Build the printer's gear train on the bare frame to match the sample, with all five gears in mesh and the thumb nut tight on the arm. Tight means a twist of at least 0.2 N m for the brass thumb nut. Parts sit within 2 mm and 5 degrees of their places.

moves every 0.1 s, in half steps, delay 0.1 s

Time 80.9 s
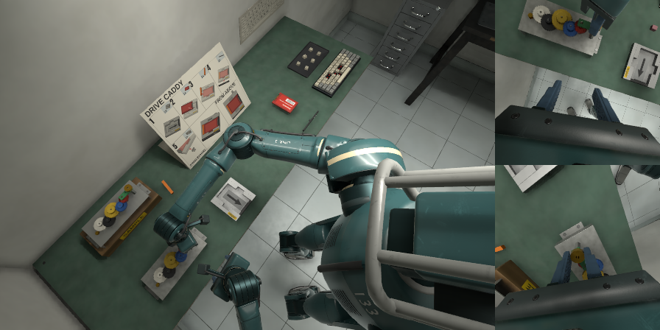C566 R447718279500600500560500420025e493655339 L478708256467592520552500586059e515685178

hold
R497500503502512501500e503508500
R497500503502534501500
R497500503502560501500
R497500503502586501500
R497500503502602501500
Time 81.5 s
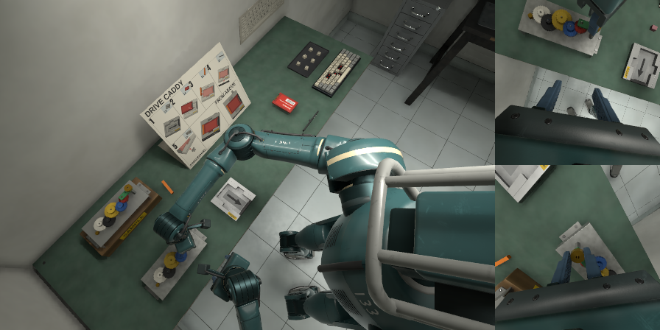C566 R447718279501600500534500406025e493657338 L478708256466592520552500586059e515685178

R497500503503608503500
R499500504503608503500
R498500506503608503500
R498500506503608503500
R498500506503608503500
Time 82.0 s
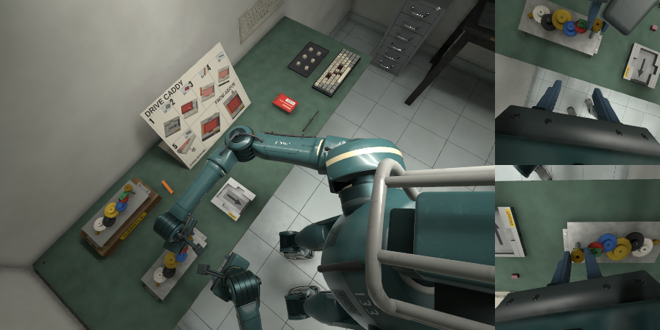C566 R447718279501600499435500424025e494660338 L478708256467592520552500586059e515685178

R498500506503608503500
R498500506503608503500
R499500507503608503500
R501500506503608503500
R501500506503608503500
